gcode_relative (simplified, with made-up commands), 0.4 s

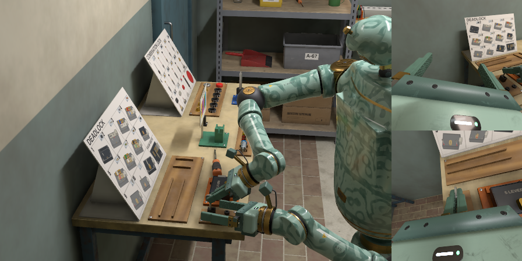R 543 -49 65, 75 -24 -62, -31 -95 0, 4. L 579 178 178, 83 -56 -7, -55 -78 -30, 110. Base. Camera 812 1299 966, -15 -89 -44, -99 17 -1

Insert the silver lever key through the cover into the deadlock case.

T1 G91 G1 X0.0 Y-0.3 Z21.8 A0.0 B0.0 C0.0 S0.4
